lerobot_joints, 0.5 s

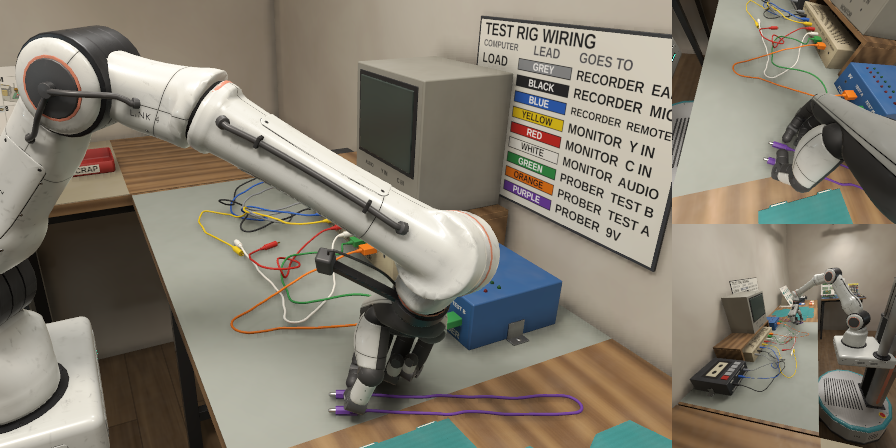R joints 39 33 85 -7 99 -129, 488 -260 1, -36 -1 -93, 50 84 -20, 5, tips 25 47 154, 25 85 156, 9 62 105, -14 57 93, -30 56 84. Torso joints 404. Base. Camera 213 -801 519, 39 83 -40, 91 -42 0
{"j1.pos": 39.1, "j2.pos": 32.7, "j3.pos": 84.9, "j4.pos": -6.7, "j5.pos": 99.2, "j6.pos": -128.5, "grip.pos": 4, "thumb_x.pos": 24.5, "thumb_y.pos": 47.0, "thumb_z.pos": 154.5, "index_x.pos": 25.3, "index_y.pos": 84.9, "index_z.pos": 156.1, "middle_x.pos": 9.3, "middle_y.pos": 62.0, "middle_z.pos": 105.4, "ring_x.pos": -13.8, "ring_y.pos": 57.2, "ring_z.pos": 93.5, "little_x.pos": -30.4, "little_y.pos": 55.5, "little_z.pos": 84.3, "t1.pos": 404.1, "forward.pos": 0.0, "left.pos": 0.0, "turn_left.pos": 0.0}

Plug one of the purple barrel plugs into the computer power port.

{"j1.pos": 39.0, "j2.pos": 32.9, "j3.pos": 85.1, "j4.pos": -7.0, "j5.pos": 98.8, "j6.pos": -128.3, "grip.pos": 0, "thumb_x.pos": 24.6, "thumb_y.pos": 51.9, "thumb_z.pos": 154.5, "index_x.pos": 26.6, "index_y.pos": 78.0, "index_z.pos": 156.5, "middle_x.pos": 8.9, "middle_y.pos": 62.3, "middle_z.pos": 105.9, "ring_x.pos": -13.9, "ring_y.pos": 57.2, "ring_z.pos": 93.5, "little_x.pos": -30.0, "little_y.pos": 55.6, "little_z.pos": 83.8, "t1.pos": 403.9, "forward.pos": 0.0, "left.pos": 0.1, "turn_left.pos": 0.0}
